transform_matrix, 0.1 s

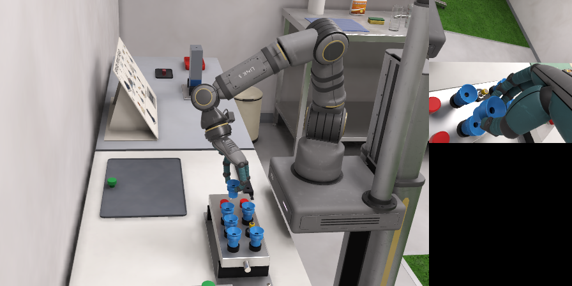R 336 178 185, 0 0 -100, -55 84 0, 26, tips 13 20 105, 20 58 105, 5 58 105. Base. Camera 546 1198 812, -14 -88 -45, -99 13 5
matrix: -0.835 -0.550 0.001 0.336 -0.550 0.835 -0.003 0.178 0.000 -0.003 -1.000 0.185; gripper: 0.026; thumb: 0.013 0.020 0.105; index: 0.020 0.058 0.105; middle: 0.005 0.058 0.105
base: 0.000 0.000 0.000

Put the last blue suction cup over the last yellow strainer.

matrix: -0.709 -0.705 0.002 0.303 -0.706 0.709 -0.003 0.225 0.001 -0.004 -1.000 0.169; gripper: 0.011; thumb: 0.013 0.035 0.101; index: 0.019 0.052 0.104; middle: 0.005 0.051 0.104
